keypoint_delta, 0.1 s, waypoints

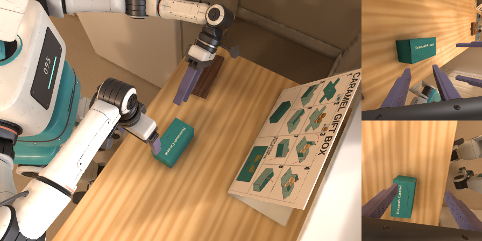R -138 765 272, 1 100 0, -83 1 56, 109. L -21 790 409, -43 64 -64, -30 -76 -57, 51. Base. Camera 925, -3 92 39, 100 3 0

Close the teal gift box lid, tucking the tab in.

R486487490515501490482500508 L513472540487467476516533524 B500500500
